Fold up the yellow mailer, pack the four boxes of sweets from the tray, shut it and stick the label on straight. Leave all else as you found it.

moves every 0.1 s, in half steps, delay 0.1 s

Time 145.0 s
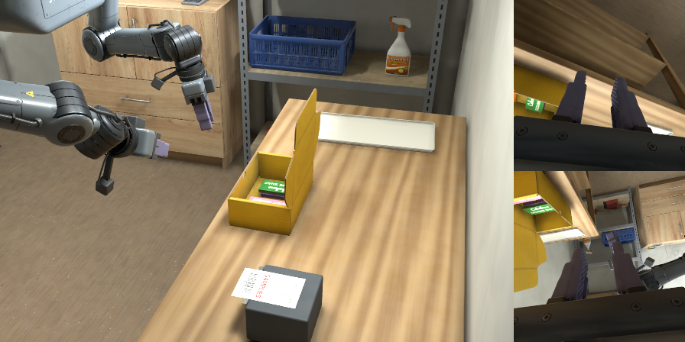C531 R448639507526558577405501531033e371563419 L466664583521598499502500600033e391628645

hold
hold
R548488483502500503500 L528490510488506479500
R590476468504500507500 L555482520478512460500
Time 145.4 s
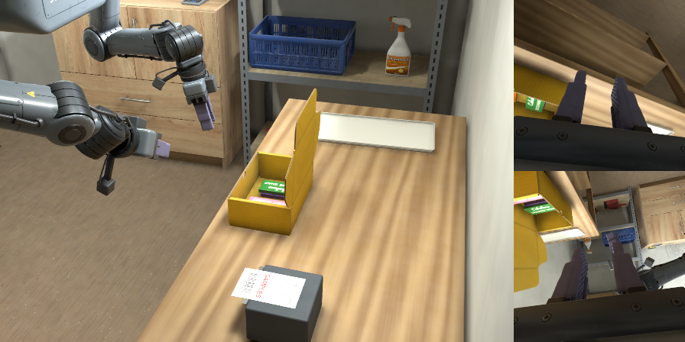C531 R448639507526558577405501531033e371563419 L466664583521598499502500600033e392628645

R590476473506500506500 L556478522479512462500
R569484480 L541482512484510472500
R555490479502500503500 L527486503485508476500e609416622
R552490483502500503500 L528488510486508478500e599410600
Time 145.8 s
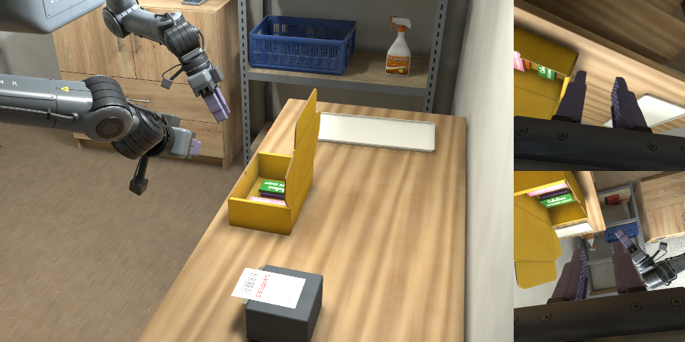C531 R465634501524557579405497531033e382566420 L476661586544588484512513599033e404617671

R568496483502500503500 L537484516483510473500e571416575
R595510477 L550478520476512461500e534426557
R614524478 L562472525473514451500e508438544
R616542486497498499500 L565466526474516448500
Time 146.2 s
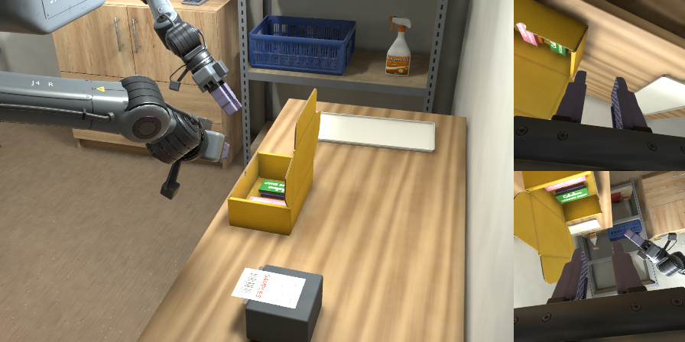C531 R481634496522556580405494531033e395569422 L485657589560573468523523595033e420599689

R613554490496498497500 L566466520476522452500
R612560491e609516565 L568470511477530455500
R586548494496500497500 L566476495485542465500
R539522497 L564482478498550476500
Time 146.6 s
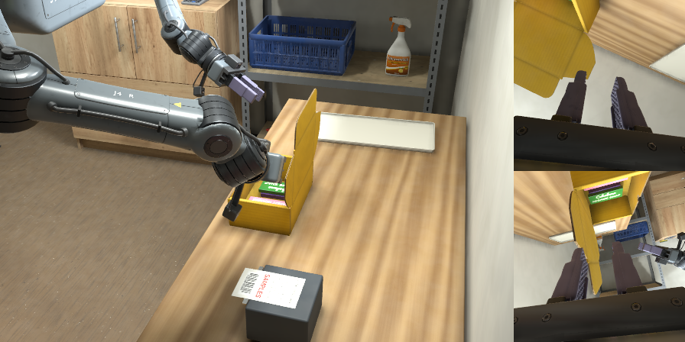C531 R506645493521556580405495529033e419573434 L499650593573540445547528584033e423589695

R507506496 L558490468507554484500
L549498464511558491500
R499502498499500498500 L549500464516558496500
L550500466519556497500
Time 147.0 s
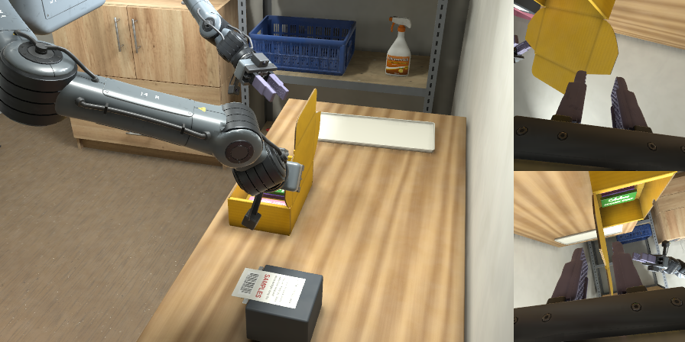C531 R511648492522557579405496529033e424574438 L512648587551533420580517558033e435587693

R500500500 L548498467518556495500
L545500470518554495500
L544500471518552495500
L542500472516552496500
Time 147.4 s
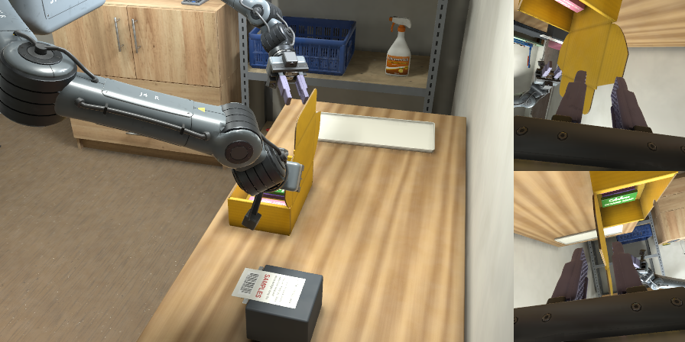C531 R511648492522557579404497529033e424574438 L522648581520542411596509526033e452590683

L541498475516550496500
L540498478516544496500
L535500481514540497500
L529500486511534496500
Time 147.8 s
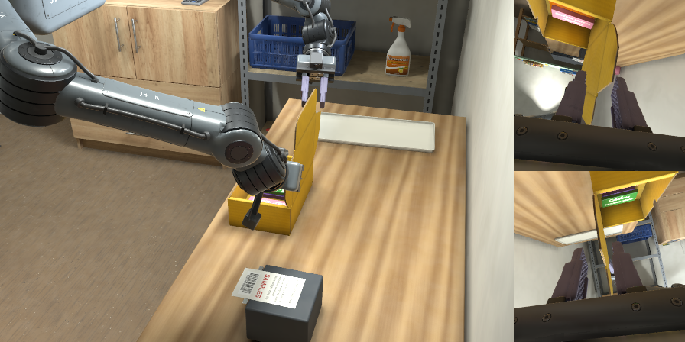C531 R511648492522557579404497529033e424574437 L532648574486553416599504486033e476586662

L519496494508518498500
hold
hold
hold
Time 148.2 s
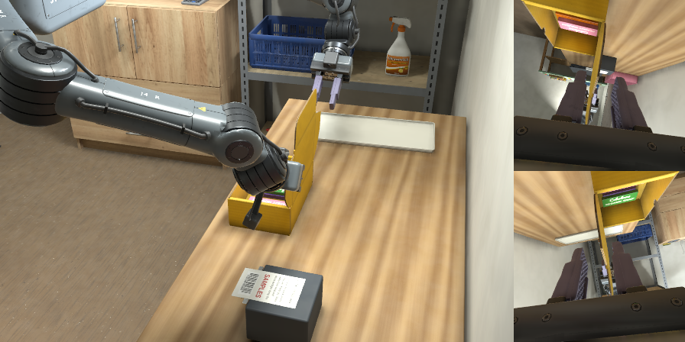C531 R511648492522557579404497529033e424574437 L536647573474557422595504470033e487578646

R505514518 L496514480499500498500
R508526535499500498500 L487526464498500497500
R507530542 L482530460
R509528536499500498500 L485528465
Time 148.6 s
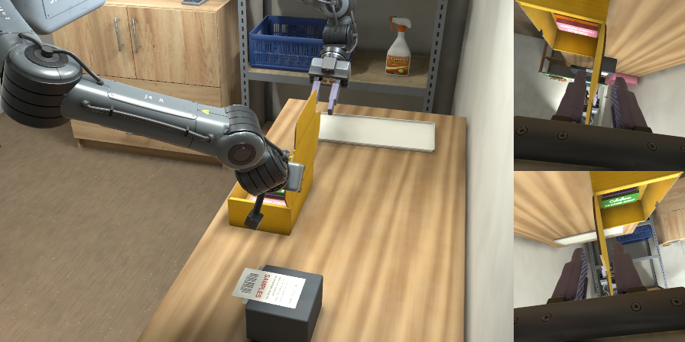C531 R512651496522557579404497529033e426576439 L534650569474557422595503470033e486581646

R510524534 L490524465
R508522530 L491522468
R505512518 L494514481
R503502505
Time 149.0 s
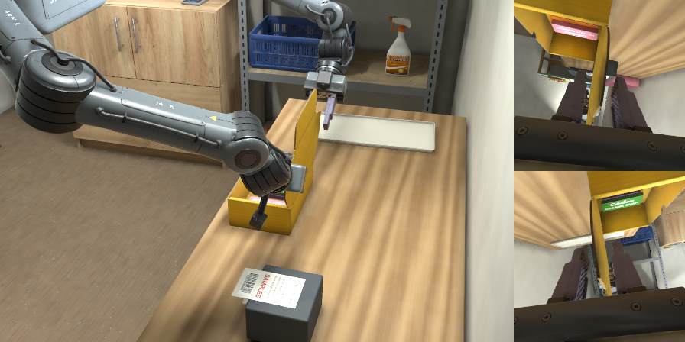C531 R514656504523558579404498529033e428580444 L531656561475557422595502470033e485585642

hold
R500500500500500500467 L501500502502500499467
hold
hold
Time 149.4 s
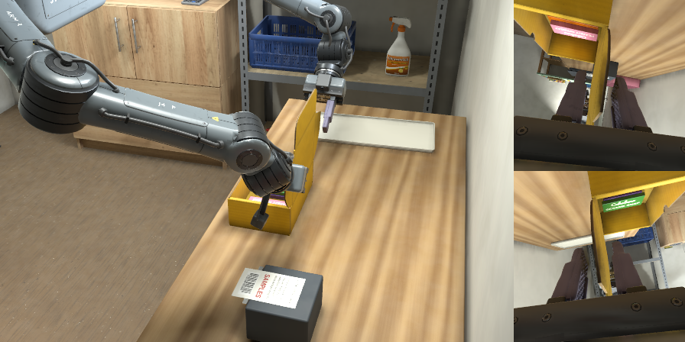C531 R514657504523558578404498529033e429580444 L531657560475558422596502471033e485585642

hold
hold
hold
hold
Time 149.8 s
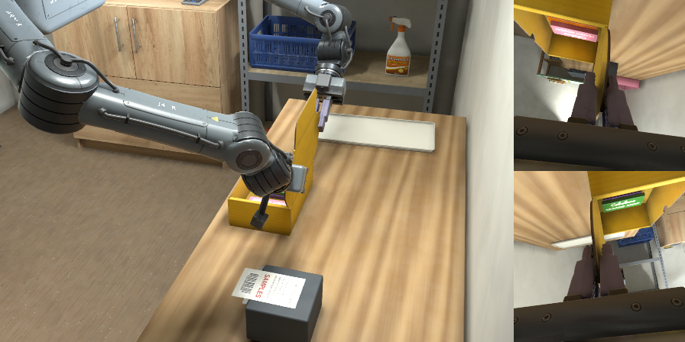C531 R514657504523558578404498529007e429580444 L531657560475558422596502471008e485585642

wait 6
R502500499
hold
hold
R497500504499522498500 L495502498499478498500
R494502506499544498500 L490502499499456498500
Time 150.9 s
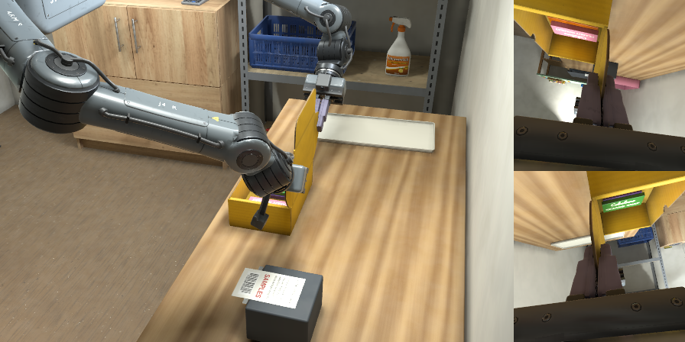C531 R515657504524558578405498531007e429580444 L532657560476558422596502473007e485585642

R483502511501552497500 L482502501499448498500
R488500511501552497500 L486502499496448497500
R492500511503552496500 L487502498496448497500
R492502511503552496500e452526492 L489502497496448497500
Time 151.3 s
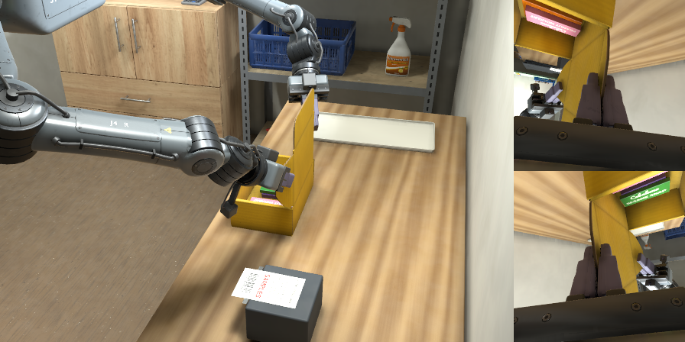C531 R512657505553558562424501565007e412587436 L529657561509558419599499511007e469596662

R493500513503550496500 L488502495496448497500
R493500513503550496500 L488502495496448497500
R493500513503552496500 L490502494495450498500
R495500512502552495500 L489502492495450498500
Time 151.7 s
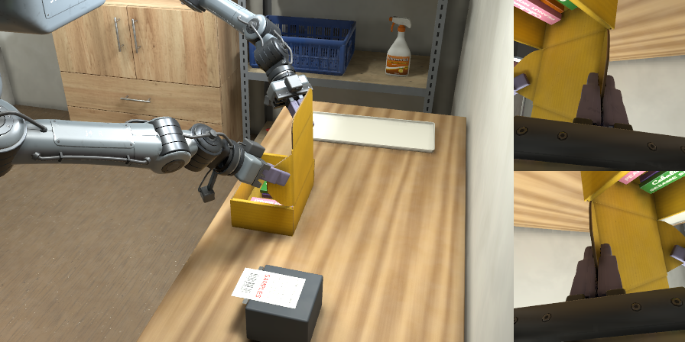C531 R511657507574556537454502589007e402593435 L527657560541556428588497548007e455602670

R498500513502550495500 L491502491495448496500e457540485
R498500513502550495500 L491502491495448496500
R496502514503550494500 L491502491494450497500
R496502514503550494500e531548565 L492502493494450497500
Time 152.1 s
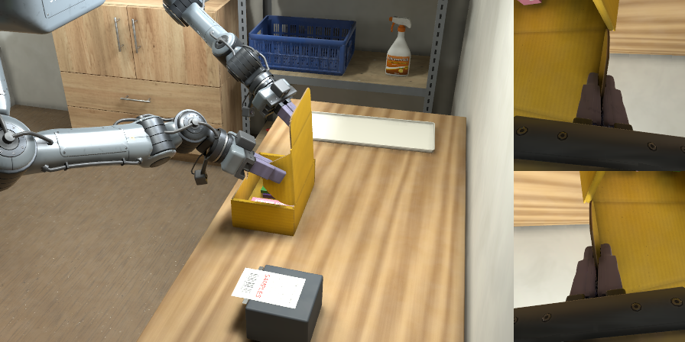C531 R510657509585552505492503600007e401604443 L525657559567553448562497578007e446611667

R498502513503550494500e550542578 L492502493494450497500
R497502511502548492500e559536591 L493502492493452495500
R492506511502542487500 L488506495491458489500
R488508511499532478500e529536594 L483510498489468481500
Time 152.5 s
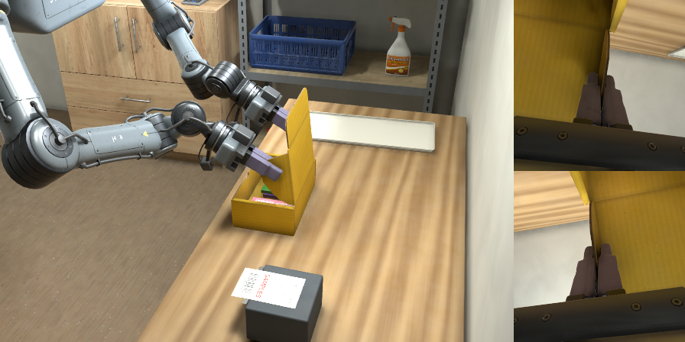C531 R509657511584547475529500596007e410614460 L523657558584548474530500595007e439623651

R479512512493516467500e486546578 L477514504487484468500
R471516509487502457500e454548557 L471518509487498457500
R468520509483494452500e444542547 L470522512488506449500
R472520507482492455500e450534546 L474522510490508453500
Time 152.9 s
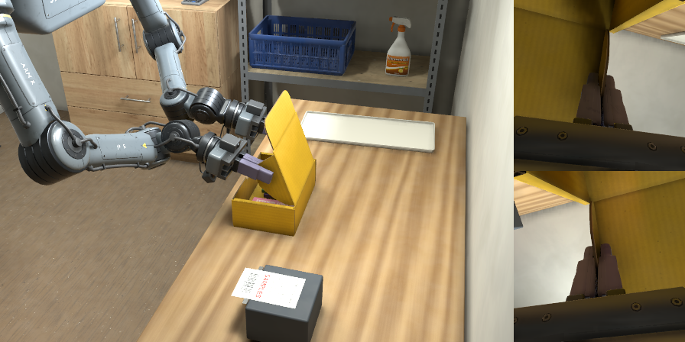C531 R504660513591522465537496593007e409623476 L518660559595522478521503598007e432628643

R483512503489494472500e470520533 L482514505495506471500
R494504501
L500500500499500498500
hold
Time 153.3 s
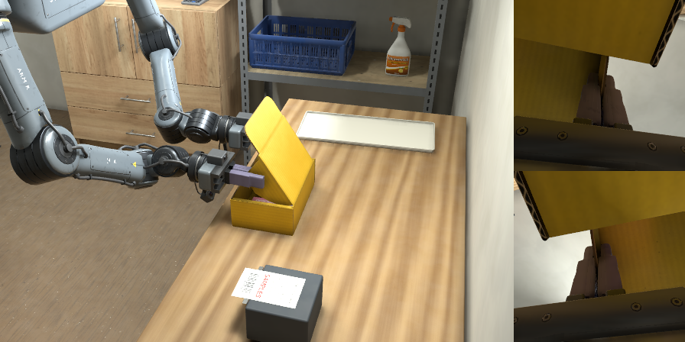C531 R501663514594504467533497594007e402627482 L515662560597504474525502597007e429629642

hold
L500502500500500500524
hold
hold
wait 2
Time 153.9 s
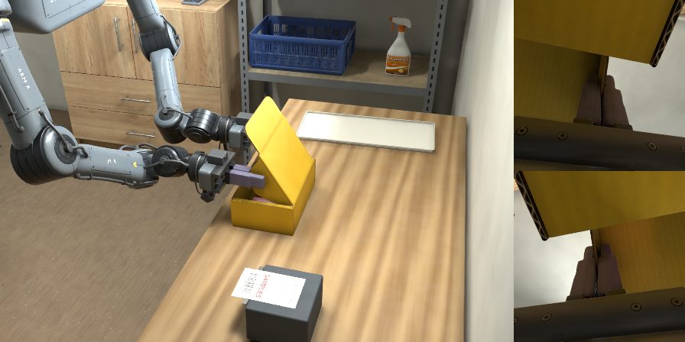C531 R501663514594504467533497594007e402627482 L515663560597504474526502597013e429629642

hold
L494498501
L464498509
R500500500 L432498517
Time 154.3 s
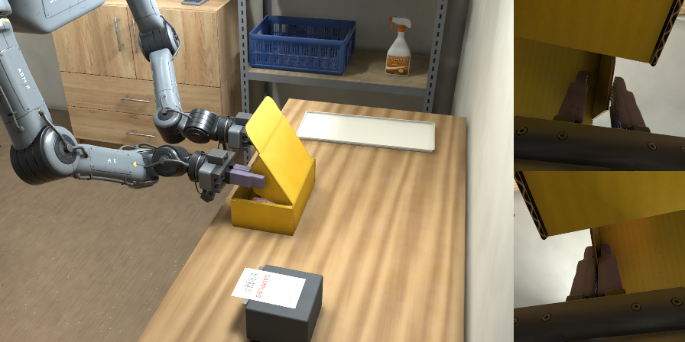C531 R501663514594504467533497594007e402627482 L514662560597504475525502597031e429629642

L416498522
L423490522500502500507e451498532
L454452521508512507500e483476571
L485408522518526513514
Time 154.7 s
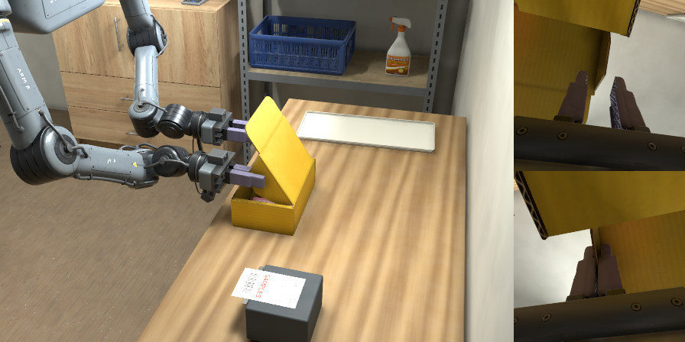C531 R501662514594504467533497594007e402627482 L497660565596506473527502596031e420629648

L500386525524534514500
L499384523525536516510
L503388517526540513500
L510396510524546510500
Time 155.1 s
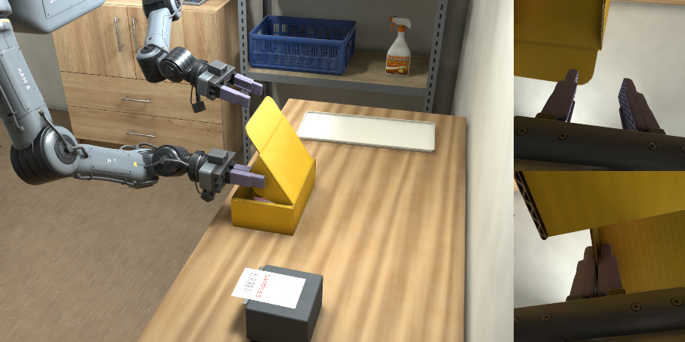C531 R501663514594504467533497594007e402627482 L496639569587521455547492588052e428614673

L524414503522552502500
L537438496520556496500
L546460488518558495500
L551474485518558495500
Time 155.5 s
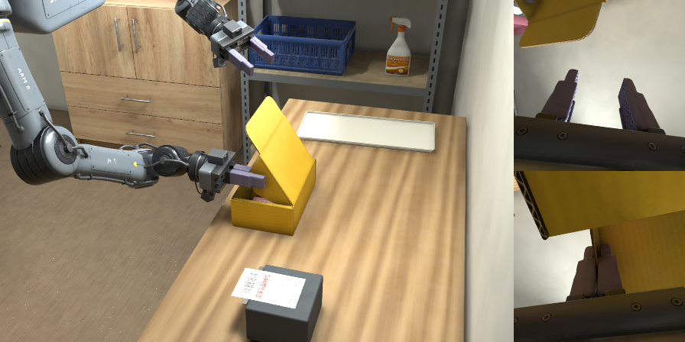C531 R501663514594504467533497594007e402627482 L501620570565532431576479561052e444581692

L549480482519556494500
L547486478523554496500
L536500466533546502500e573514450
L521512456544536505500
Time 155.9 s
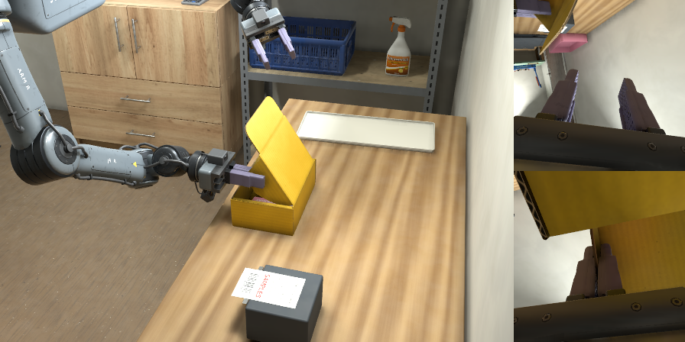C531 R501663514594504467533497594007e402627482 L512616565530545416593468516052e453573691

L506526449552524508500
L493536447556514510500
L486540446560508510500
L484540447562506509500e602472345
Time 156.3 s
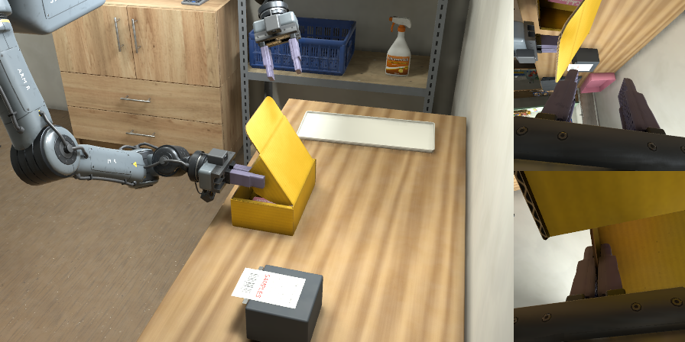C531 R501663514594504467533497594007e402627482 L513622554513575436596473488052e474577671

L483540445561506507500e591438335
L484538447561504507500e573412327
L486536450561504507500e547406314
L487532452559506508500e519406304
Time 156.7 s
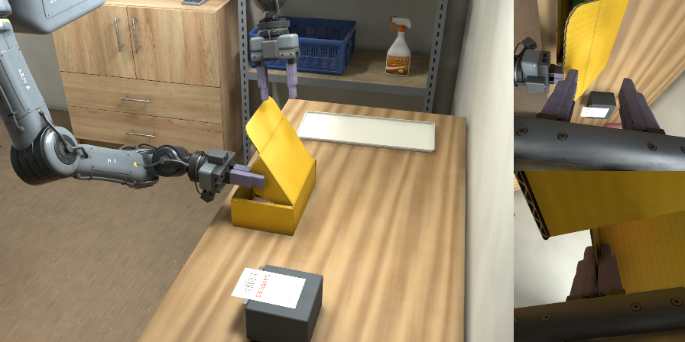C531 R501663514594504467533497594007e402627482 L509630542506597476596487475052e493565635

L491518468540502505500e499440363
L496504489514500501500e496478447
hold
hold
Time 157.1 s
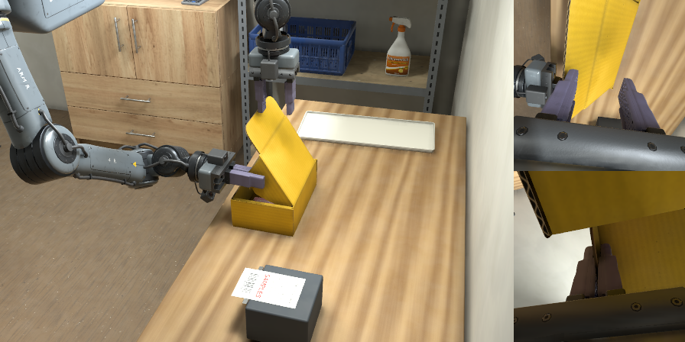C531 R501662514594504467533498594007e402627482 L508633536503600499596496471052e495552607

L499500498500500500500
hold
hold
L502520499500502500500e500496496
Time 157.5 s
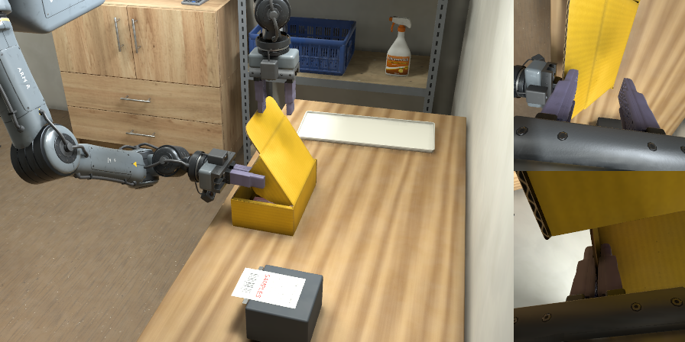C531 R501663514594504467533498594007e402627483 L508633536503600499596496471052e495552607

L499540498e499498494
L489544501e499502498
L481542506e499496503
L481546506e498496501
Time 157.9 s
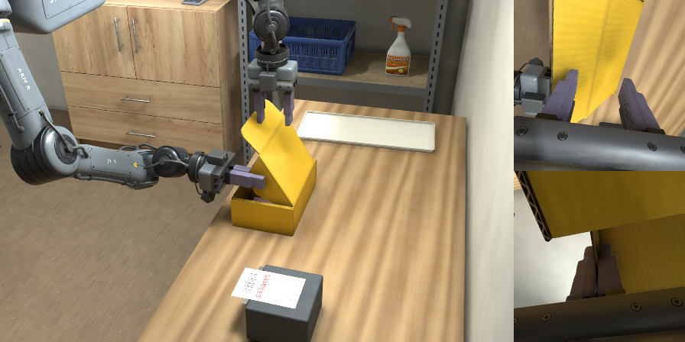C531 R501663514594503467533498594007e402627482 L506641536503600499596497471052e495552606

L487552505500500500494e499506494
L497552502500502504500e498514488
L503544501502500508500e496520484
L501512502500500500510
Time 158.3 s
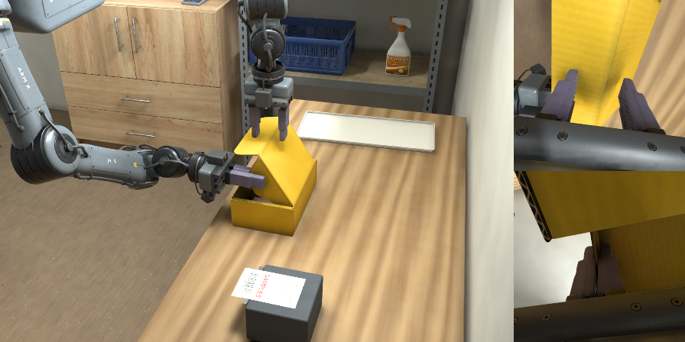C531 R501663514594504467533498594007e402627483 L504650537500600500595500470047e494552604

R498498501502500499522 L497480502497500490506
L497476502
hold
hold
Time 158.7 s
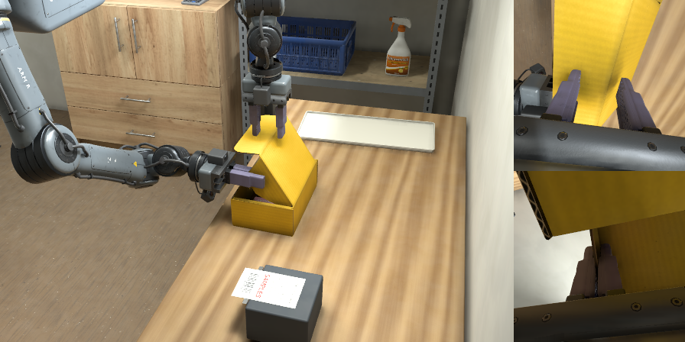C531 R501662514594504466534497594012e402627483 L504648538503600499595497470049e494551606

hold
hold
R494500501
R466500512e465516503
R433500523e429526512
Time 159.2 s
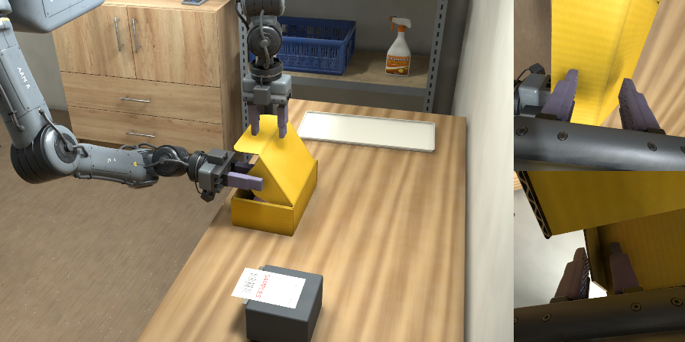C531 R501662514594504467533497594029e402627483 L504648538503600499595497470052e494551606

R417498528e411526517
R424498519503498501493e408516508
R453502481515482503500e412494441
R479506441531464506487e435458362
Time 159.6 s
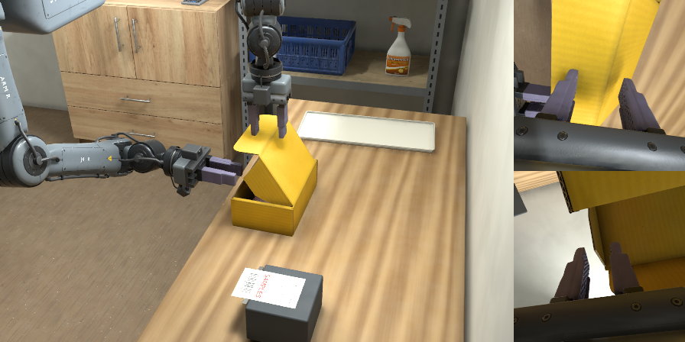C531 R487662519594504467533497594029e384632485 L504648538503600499595497470052e494551606

R490506416536456507500
R493506417537454509494
R491508422540454510500
R490506423541454512491
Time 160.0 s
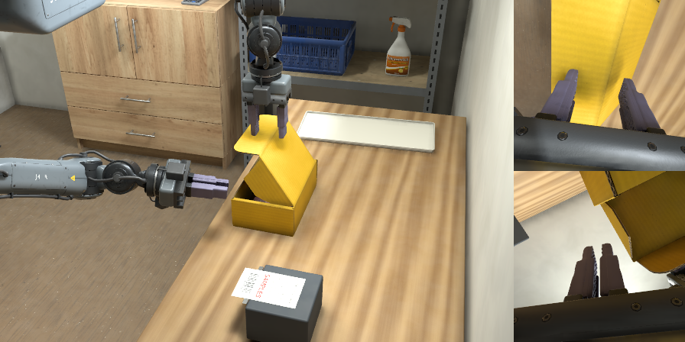C531 R481663504599514499505473596009e373618454 L504648537503600499595497470052e495551606

R494504423539456517500
R502500426538458523500
R521490436535464533500
R540482448530472545500
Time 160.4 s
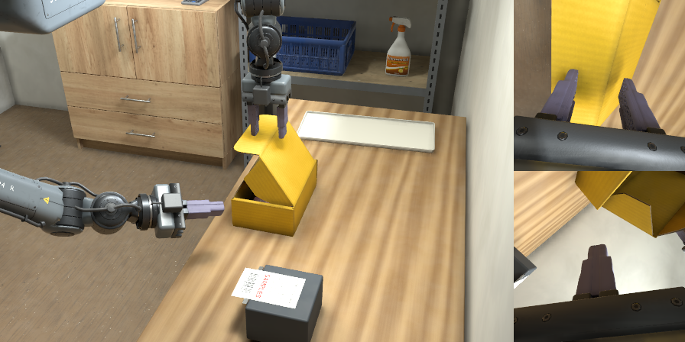C531 R480664489591520536480445581000e371598433 L504648537503600499595497470052e494551606

R558474461522482552500
R565470473515486556500e561450478
R569468480512488559500
R569470484510486559500
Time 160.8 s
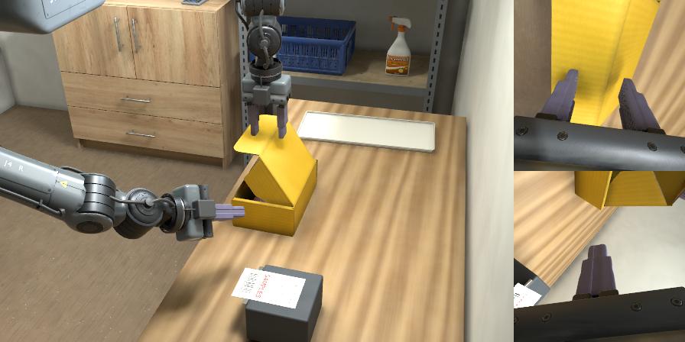C531 R491658480573542555493425566000e380585426 L504648537503600499595497470052e494551606

R574484509503482555500
R577500535496476550500
R569526571486472533500
R560550595480470513500
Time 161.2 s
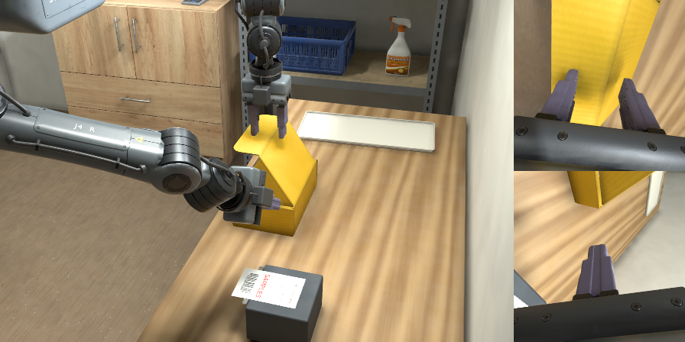C531 R507655481543564564516425564000e407581431 L504648537503600499595497470052e494551606

R550568607476468502500e624504596
R550568607474468498500
R550566603476468497500
R545564598477472496500
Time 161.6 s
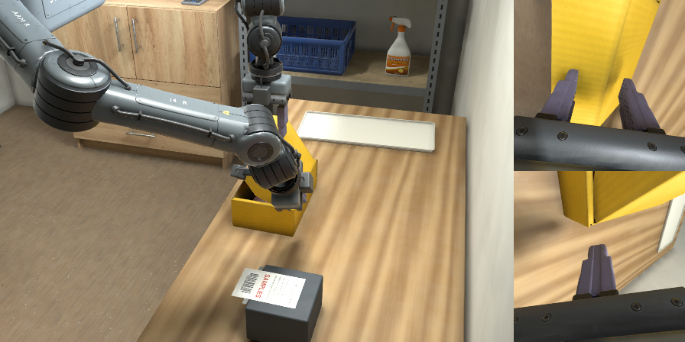C531 R520667503524576560503437578000e435582452 L504648537503600499595497470052e494551606

R527548570485482497500
R503534539
R490530519
R490528519
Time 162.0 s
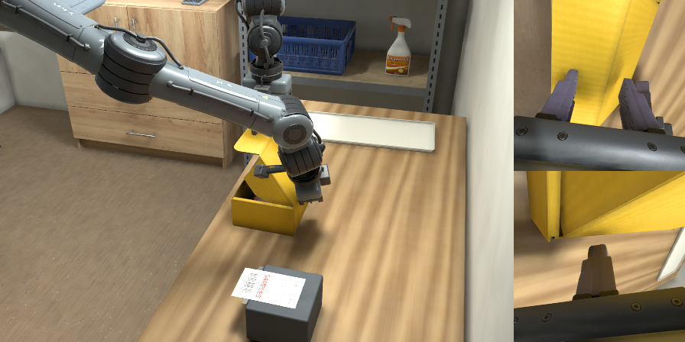C531 R526678519517582555490446584000e448584475 L504648538503600499595497470052e495551606

R495516516
R497506506
hold
hold
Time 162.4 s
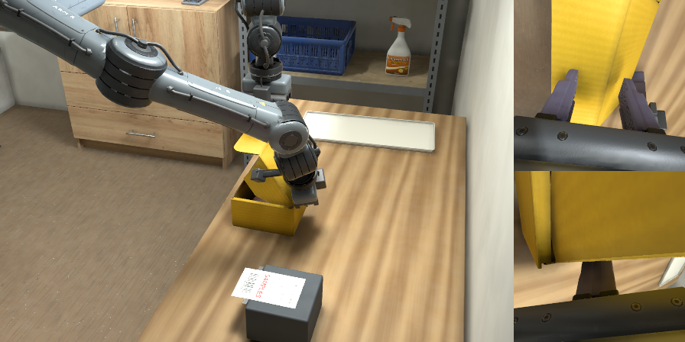C531 R525682522517582555490446584000e448586477 L504648538503600499595497470052e494551606

L503524498501500502493
L505544497502500503490
L502540499496500489500
L497526502490500469500
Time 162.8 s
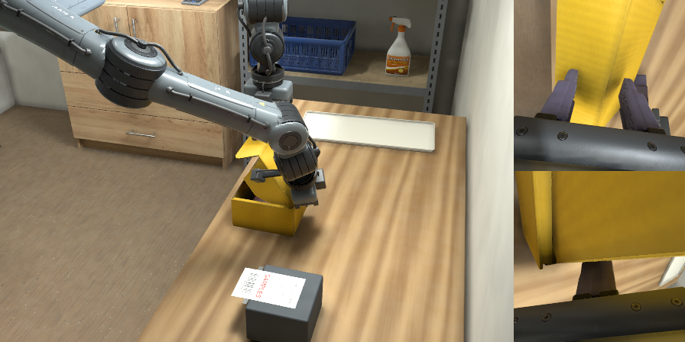C531 R525682521517582555490446584000e447586477 L504652537501600500595499470052e494554604

L493520504488500458492
L493520504488500458493e501506511
L495520503487500459500e499508503
L493520504487500459497
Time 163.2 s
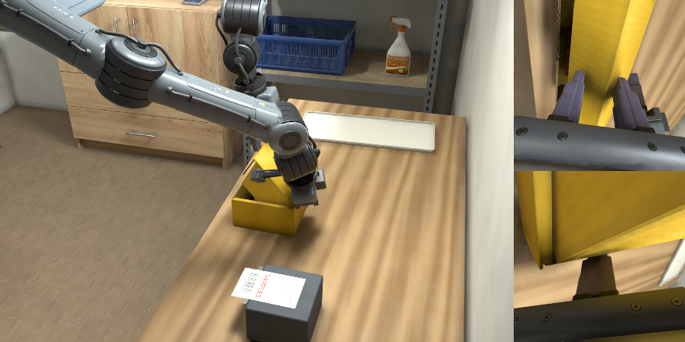C531 R525682521517582555490446584000e447586476 L503657538527596492592472471037e495556608

L493522504488498458500
L490524503489498460497
L490528503488500461500
L487532505488500461503
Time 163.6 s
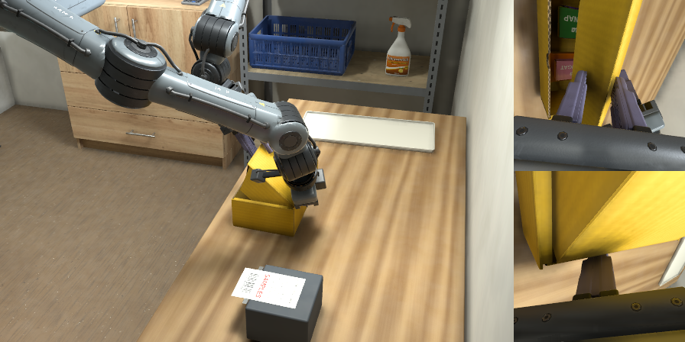C531 R525682521517582555490446584000e447586476 L501661538554583484579444475032e494561605

L487536505490500465500
L487536505492500473509e476552470
L487526505499500498500e493510483
L489514504507500526514
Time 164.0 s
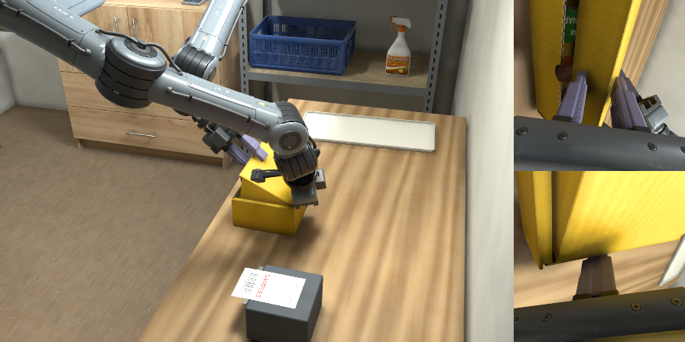C531 R525682521517582555490446584000e447586477 L498667539571567478564426480032e490572599

L493506504511500537500
L490506503513500541506
L484514504513500541500
L482522505511500540500
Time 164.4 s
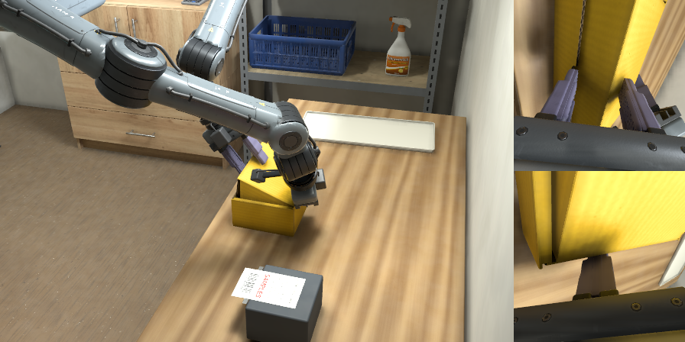C531 R525682521517582555490446584000e447586476 L495670540555582483578443475053e492566602

L482538505509500536500
L486544503509500529500
L492530502505500518500e497508495
L496510500501500506503e500498496
